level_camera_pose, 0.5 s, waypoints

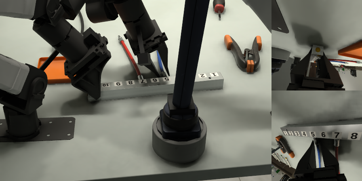R 57 558 861, 39 92 9, -90 40 -17, 18. L -94 561 799, 62 78 10, -16 0 99, 30. Camera 578, 0 58 82, 100 1 0
R514640465539592509410540483018 L476640450562578510484500599030

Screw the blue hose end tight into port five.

R514639464497600500401497483018 L476640450562578510484500599020
